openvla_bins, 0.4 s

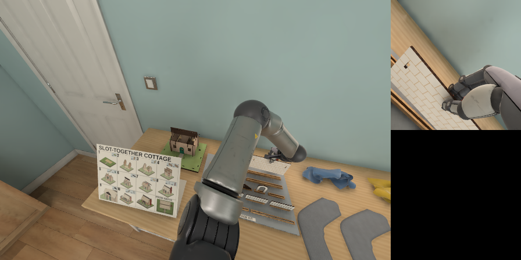R 395 160 683, 0 77 64, 27 -62 74, 0, tips 13 33 105, 20 45 105, 5 45 106, -8 34 49. Base. Head -75 40. Camera 715, 0 -76 -64

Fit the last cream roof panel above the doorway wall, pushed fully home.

111 88 114 122 127 130 0 128 128 128 128 128 128 128 128 128 128 129 127 128 128 128 128 128
